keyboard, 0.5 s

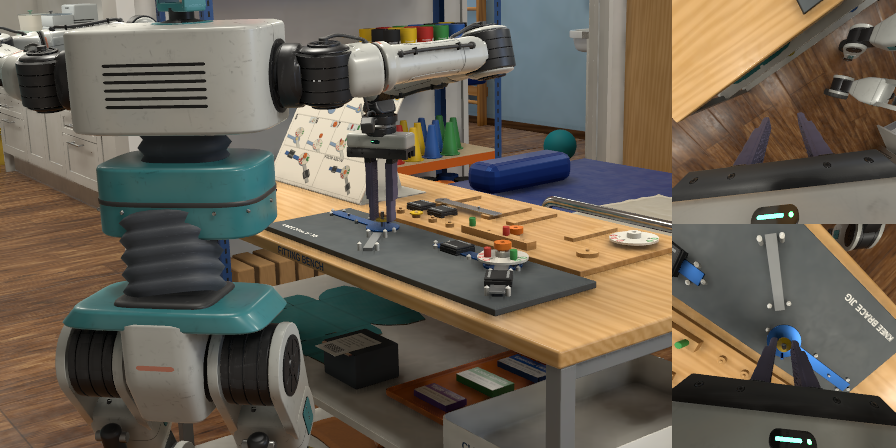R 73 480 1997, 0 100 1, -89 -1 45, 26. L -401 361 2122, 0 100 0, 15 0 -99, 50. Base. Camera 522, -1 24 97, 100 4 0

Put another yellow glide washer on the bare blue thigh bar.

R> f12 x26
